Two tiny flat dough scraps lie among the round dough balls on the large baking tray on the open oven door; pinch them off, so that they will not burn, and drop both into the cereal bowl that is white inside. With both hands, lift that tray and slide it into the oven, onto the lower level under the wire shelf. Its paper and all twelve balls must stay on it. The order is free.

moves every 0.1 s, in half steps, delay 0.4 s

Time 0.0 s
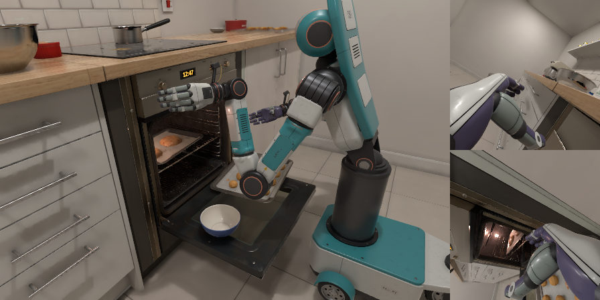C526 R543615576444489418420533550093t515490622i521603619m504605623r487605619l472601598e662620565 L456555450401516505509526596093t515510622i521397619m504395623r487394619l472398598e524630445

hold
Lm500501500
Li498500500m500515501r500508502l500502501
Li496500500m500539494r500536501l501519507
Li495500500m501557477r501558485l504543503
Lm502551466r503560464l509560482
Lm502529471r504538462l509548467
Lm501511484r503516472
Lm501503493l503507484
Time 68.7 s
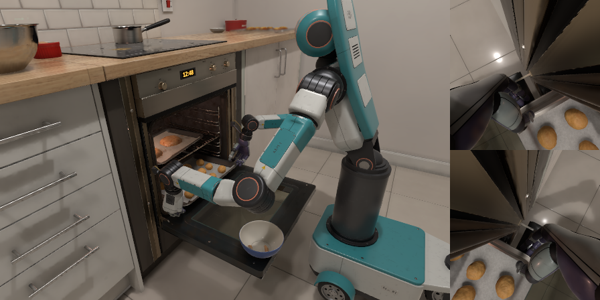C526 R505672562436562454536577553023t515531621i522571623m504567622r487565619l473574608e608621580 L447672475518562576536423553022t516469622i521430623m504432623r487435619l473433608e517615406

R508500506504508505500i500499500l500499500 L497500491504492505500
R519500508506514509500r500502500l500499500 L499500480506486509500t500502500i500499500l500499500
R539502486504522508500m500501500 L529500469504478508500m500499500
R555500458504528505500l500499500 L561500464502472504500
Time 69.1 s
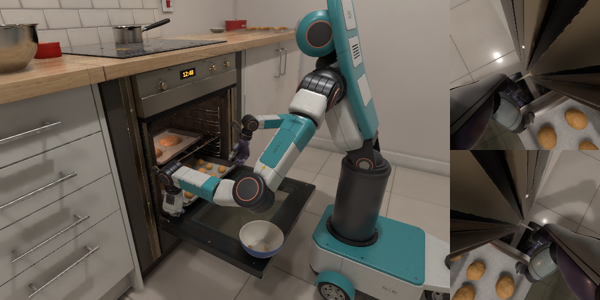C526 R505672562436562454536577553022t515530622i521568623m504565622r487565619l473572608e608621580 L447672475518562576536423553020t515469622i521434623m504435623r487435619l473432608e517615406

R557500438502532501500l500499500 L578500471501470503500
R543498430500532500500 L581498485502468501500e569502455
R511498427500532500500e483522464 L572500515501468498500e556518485
R481498429500534500500e432496500 L557500544500468500500e542536519
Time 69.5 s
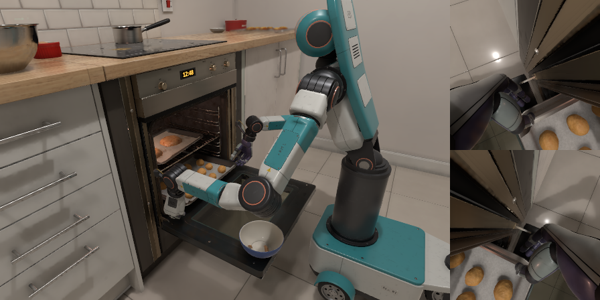C526 R510672562429560463538577552024t515528622i521567623m504567623r487567619l473570608e614623579 L449672471507560580534423555023t515471622i521433623m504433623r487433620l473431608e523615401

R462500432500534500500e398480515 L549502560500466500500e535548544
R456498436500532500500e393480500 L544498567500466500500e535554558
R457500439500530500500e402488476 L541498567500470500500e547562576
R460500446498528499500e416492467 L536498561500474500500e558562588
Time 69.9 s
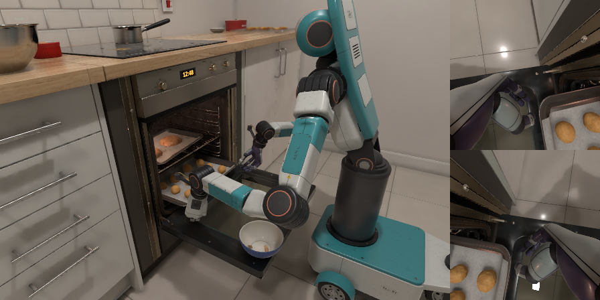C526 R518672548422560482549577542024t515528622i521567623m504567623r487567619l473570608e618629571 L465672469487560579521424561023t515472622i521433623m504433623r487433620l473431608e537617392

R462498467498518499500e434486479 L516498547500480500500e545548582
R467498492500510500500e451480498 L495500535500490500500e525532570
R465498512e458472512 L476500527500496500500e504522561
R460498523e460466519 L464500528e483512549
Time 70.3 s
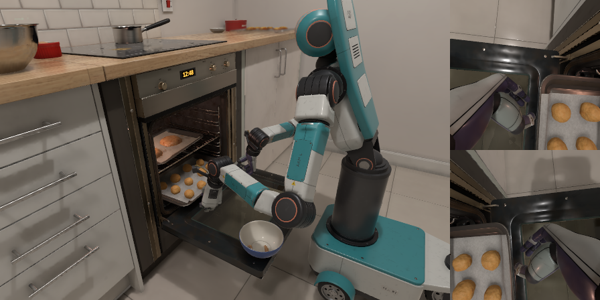C526 R509672534419559502557577529024t515528622i521567623m504567623r487567619l473569608e597625570 L474672482468560574505424564023t515472622i521433623m504433623r487433620l473431608e546629404

R455498530e458460522 L455498530
R453498533498500499500e463464516 L453498533
R452498535e469474506 L450498534
R451498532e473480501 L450496534
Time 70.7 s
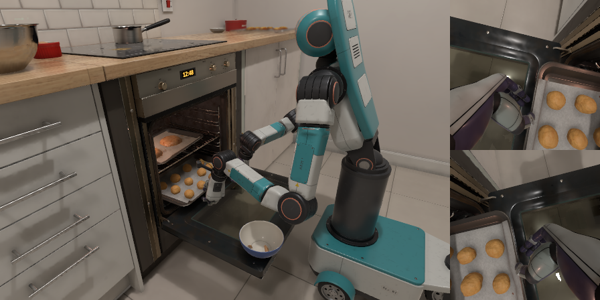C526 R501672531420559510560577523024t515528622i521567623m504567623r487567619l473569608e584621569 L474672491461560570499424565023t515472622i521433623m504433623r487433620l473431608e552637420

R451498532i500498499e466470503 L450496534
R450496534e466466503 L450496534
R450496534i500497499 L451496532i500504499
R453496533 L454498532i500505499
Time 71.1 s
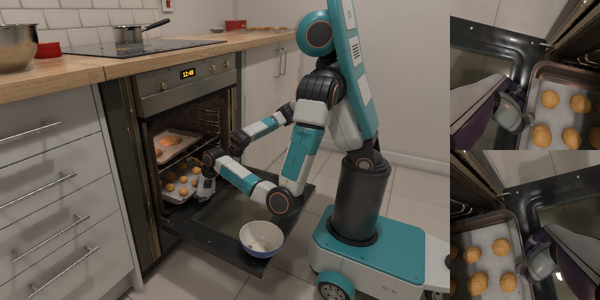C526 R491672538420560510560577523025t515528622i521569623m504567623r487567619l473569608e576614572 L463673498461560570499424565024t515472622i521431623m504433623r487433620l473431608e543637429

R461496529 L459496528
R467496523i501496500 L465496522i500505499
R482498512 L482496512
Ri500496500 L495496504i500505499
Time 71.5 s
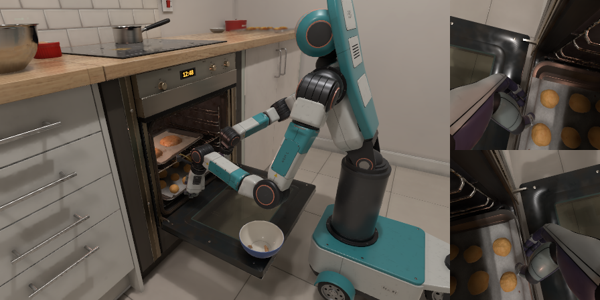C526 R480673546420560509560577523025t515528622i521569623m504567623r487567619l473569608e569608571 L452673505461560570499424564025t515472622i521430623m504433623r487433620l473431608e534635438

hold
hold
R525498485i500496499 L523498484i499505500
R550494469500498500500 L546496468
